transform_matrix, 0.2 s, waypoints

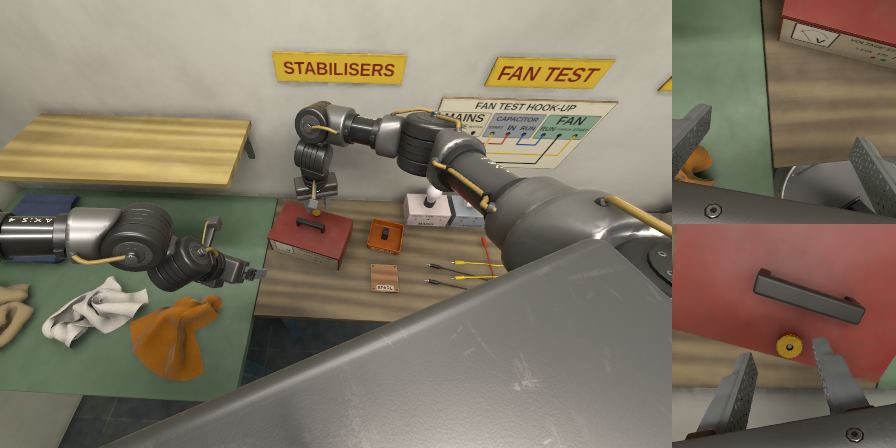R 586 -151 156, 5 0 -100, 16 99 1, 45. L 459 92 189, 32 -28 -91, -65 -76 0, 110. Base. Head -22 57. Camera 117 -25 792, 51 -20 -83, -37 -93 0
right matrix: -0.986 0.162 0.050 0.586 0.162 0.987 0.002 -0.151 -0.049 0.010 -0.999 0.156; gripper: 0.045
left matrix: 0.692 -0.648 0.319 0.459 -0.586 -0.762 -0.277 0.092 0.423 0.005 -0.906 0.189; gripper: 0.110
base: 0.000 0.000 0.000
head: -0.375 0.986

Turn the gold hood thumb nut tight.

right matrix: -0.988 0.035 0.149 0.552 0.038 0.999 0.017 -0.159 -0.148 0.023 -0.989 0.178
left matrix: 0.695 -0.643 0.321 0.458 -0.584 -0.766 -0.269 0.092 0.419 -0.001 -0.908 0.189
head: -0.380 0.978
